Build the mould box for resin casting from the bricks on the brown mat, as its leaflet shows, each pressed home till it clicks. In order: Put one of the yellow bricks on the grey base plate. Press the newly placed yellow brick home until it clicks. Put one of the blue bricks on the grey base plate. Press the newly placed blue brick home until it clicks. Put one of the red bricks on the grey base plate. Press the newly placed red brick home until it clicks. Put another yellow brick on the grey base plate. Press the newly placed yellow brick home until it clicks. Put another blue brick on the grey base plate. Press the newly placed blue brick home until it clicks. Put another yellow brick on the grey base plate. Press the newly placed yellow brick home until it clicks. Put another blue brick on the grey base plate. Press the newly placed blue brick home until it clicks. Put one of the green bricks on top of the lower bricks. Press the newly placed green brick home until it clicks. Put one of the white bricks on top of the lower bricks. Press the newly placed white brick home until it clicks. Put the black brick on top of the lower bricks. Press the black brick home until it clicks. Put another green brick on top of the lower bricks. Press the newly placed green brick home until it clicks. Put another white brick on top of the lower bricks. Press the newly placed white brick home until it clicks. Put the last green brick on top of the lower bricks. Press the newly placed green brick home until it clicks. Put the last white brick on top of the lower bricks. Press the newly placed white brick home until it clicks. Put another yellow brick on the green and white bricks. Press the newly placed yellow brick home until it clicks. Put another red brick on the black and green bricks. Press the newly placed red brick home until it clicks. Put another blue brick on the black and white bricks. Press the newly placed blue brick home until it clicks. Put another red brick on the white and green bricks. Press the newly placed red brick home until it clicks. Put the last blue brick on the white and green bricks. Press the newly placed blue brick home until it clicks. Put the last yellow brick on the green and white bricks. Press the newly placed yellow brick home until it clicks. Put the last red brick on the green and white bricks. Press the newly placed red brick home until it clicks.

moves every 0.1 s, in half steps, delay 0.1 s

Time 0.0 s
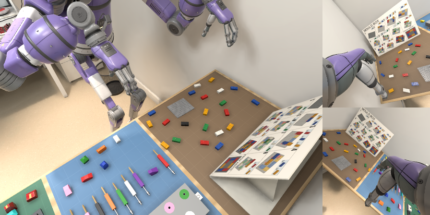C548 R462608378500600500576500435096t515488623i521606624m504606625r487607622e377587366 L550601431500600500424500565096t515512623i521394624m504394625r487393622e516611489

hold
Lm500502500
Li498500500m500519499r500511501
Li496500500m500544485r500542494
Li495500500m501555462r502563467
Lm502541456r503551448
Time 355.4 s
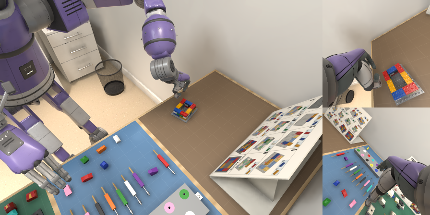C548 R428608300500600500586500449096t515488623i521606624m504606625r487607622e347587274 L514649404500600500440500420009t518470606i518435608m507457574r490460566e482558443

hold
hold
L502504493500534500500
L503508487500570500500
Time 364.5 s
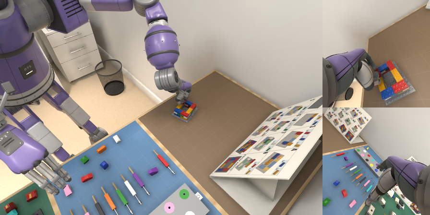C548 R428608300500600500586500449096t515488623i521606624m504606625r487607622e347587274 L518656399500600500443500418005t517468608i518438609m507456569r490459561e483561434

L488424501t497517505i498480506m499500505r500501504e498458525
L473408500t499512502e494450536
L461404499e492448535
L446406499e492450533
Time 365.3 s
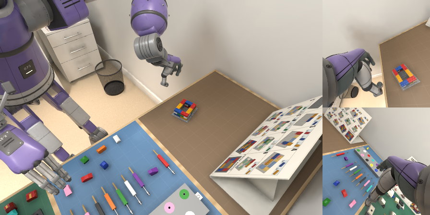C548 R428608300500600500586500449096t515488623i521606624m504606625r487607622e347586274 L502624399500600500442500418040t515491615i515415616m506456574r490460566e480544445

L491494498
hold
hold
hold
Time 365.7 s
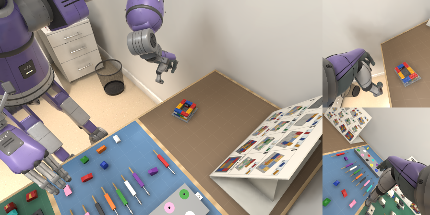C548 R428608300500600500586500449096t515488623i521606624m504606625r487607622e347586274 L500623399500600500443500418040t515491615i515415616m506456574r490460566e480543445

hold
hold
hold
hold
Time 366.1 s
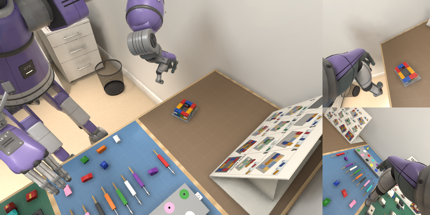C548 R428608300500600500586500449096t515488623i521606624m504606625r487607622e347586274 L500623399500600500443500418040t515491615i515415616m506456574r490460566e480543445

hold
hold
hold
hold
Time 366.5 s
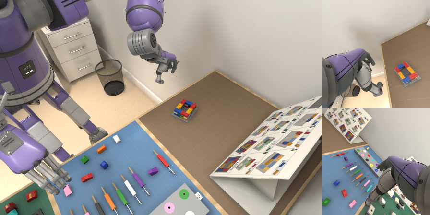C548 R428608300500600500586500449096t515488623i521606624m504606625r487607622e347586274 L500623399500600500443500418040t515491615i515415616m506456574r490460566e480543445

done
